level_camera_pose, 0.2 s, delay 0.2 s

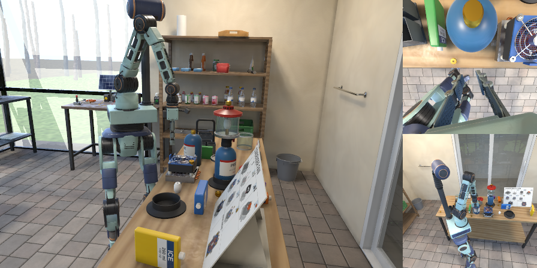R -148 441 1482, 0 100 -1, 12 0 -99, 36. Base. Camera 573, 1 26 97, 100 -3 0
R463610621500600499512500401036 B500500500

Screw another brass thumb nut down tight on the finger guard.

R472621636500600500558500418036
